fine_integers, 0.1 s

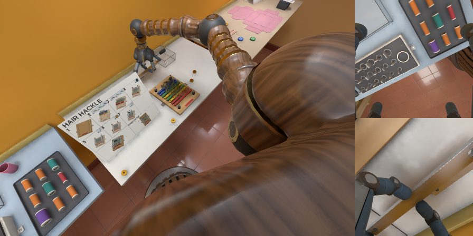R 840 -290 88, 1 0 -100, 94 33 1, 17, tips 0 -19 163, 134 0 167, 0 18 162, -135 0 167. L 413 621 336, 0 0 -100, 50 -87 0, 195, tips 0 110 179, 110 0 179, 0 -110 179, -110 0 179. Base. Camera 91 -35 766, 40 -27 -88, -56 -83 0
83994,-28961,8785,18123,25603,52,1740,0,-1870,16254,13351,2,16711,-6,1830,16215,-13454,2,16722,41331,62126,33579,30318,8104,-2,19540,0,10974,17883,10976,-2,17882,0,-10981,17880,-10982,0,17879,0,0,0

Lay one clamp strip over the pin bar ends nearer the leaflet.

82698,-27535,9723,16296,26810,171,292,0,-349,15003,12686,6,17138,-5,-564,14247,-12907,7,17103,41323,62127,33573,30317,8104,3,19540,0,10974,17883,10976,-2,17882,0,-10981,17880,-10982,0,17880,13,-8,-1
